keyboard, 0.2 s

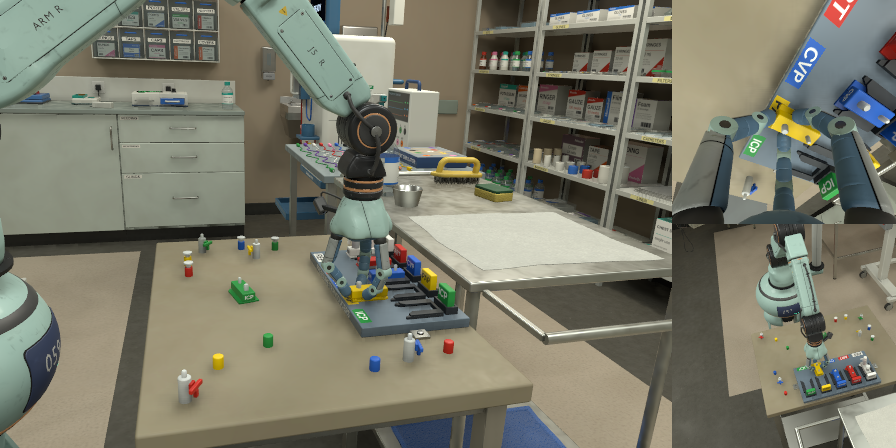R 48 339 812, 1 100 2, 96 -1 27, 22, tips 0 -19 146, 17 10 146, -16 9 146. Base. Camera 374, 1 28 96, 100 -4 0

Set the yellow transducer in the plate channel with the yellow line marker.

> x1 thumb 0 -6 2 index 9 5 4 middle -8 3 3
